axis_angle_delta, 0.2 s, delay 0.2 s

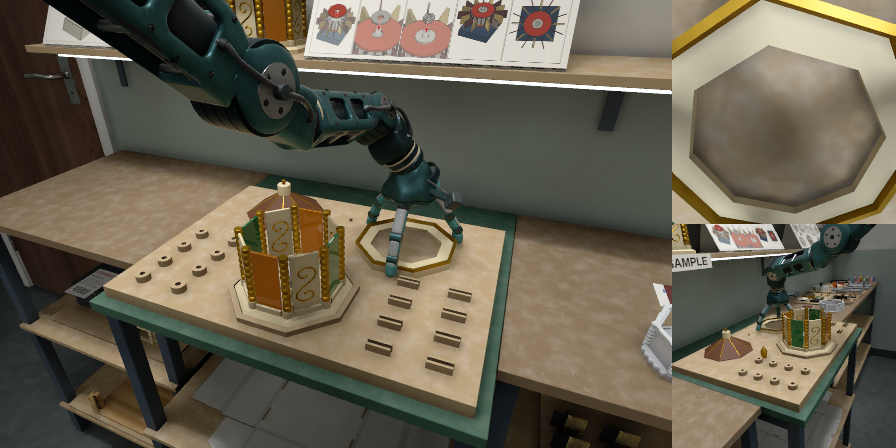R 496 -362 834, 0 0 -100, -11 99 0, 148, tips 0 -95 146, 81 47 147, -83 48 146. Base. Camera -156 -240 1242, 87 1 -49, 0 -100 -1

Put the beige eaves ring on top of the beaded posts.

position: 0.0 0.0 0.5; rotation: -0.06 0.98 -0.18 0.1; thumb: 0.0 1.1 0.4; index: -1.5 -0.8 0.6; middle: 1.5 -0.9 0.6
base: 0.0 0.0 0.0
